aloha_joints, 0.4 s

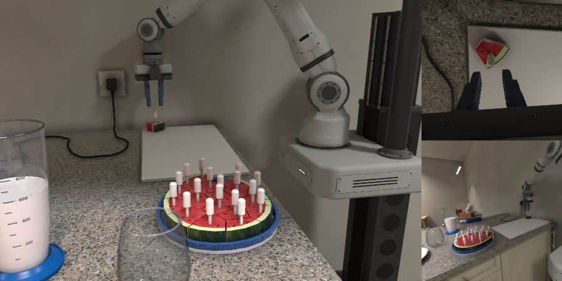R joints 20 25 99 0 56 62, 558 -181 107, 0 0 -100, -99 -14 0, 28. Torso joints 466. Camera 581 1024 323, -16 -95 -28, -99 17 -1
[0.349, 0.429, 1.729, 0.002, 0.985, 1.079, 0.25, 0.466]

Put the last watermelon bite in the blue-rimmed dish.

[0.374, 0.449, 1.715, 0.005, 0.973, 1.054, 0.25, 0.466]
